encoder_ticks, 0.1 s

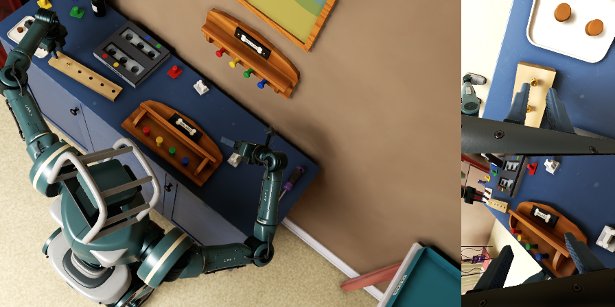R joints 60 39 -35 93 -79 84 11, 511 -121 218, 9 78 -62, 59 -54 -59, 75. L joints 103 73 -119 50 -77 80 74, 420 660 62, 0 0 -100, 99 15 0, 25. Torso joints 334. Base. Camera -149 -333 1671, 39 12 -91, 61 -78 16
2731,2495,1646,3112,1146,3003,2169,75,3226,2876,696,2622,1175,2962,2895,25,334,0,0,2048

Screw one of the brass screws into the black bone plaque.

2730,2495,1646,3112,1146,3003,2169,75,3211,2885,695,2632,1178,2945,2895,25,334,0,0,2048
